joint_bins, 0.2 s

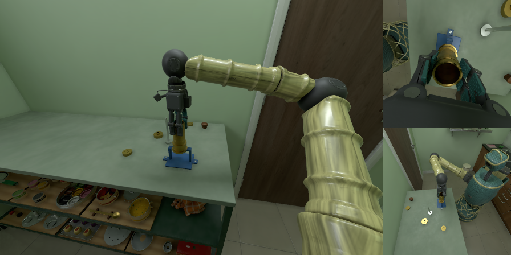R joints 125 45 86 113 121 99 14, 588 -128 176, 0 0 -100, 83 -56 0, 49. Torso joints 394. Base. Head -19 28. Camera 137 -30 421, 84 -28 -47, -32 -95 0

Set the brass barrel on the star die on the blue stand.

127 128 127 129 127 127 128 91 128 128 128 128 128 128
